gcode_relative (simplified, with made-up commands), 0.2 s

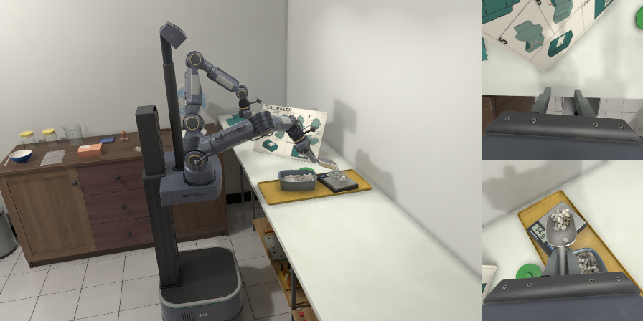R 639 -144 138, 52 -24 -82, -42 -91 0, 16. L 389 280 183, 17 0 -98, 0 -100 0, 46. Base. Camera 47 -1743 935, 12 90 -43, 99 -16 -4

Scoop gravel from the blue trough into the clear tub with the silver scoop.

T1 G91 G1 X5.9 Y-4.0 Z11.8 A2.6 B5.7 C0.1 S0.0
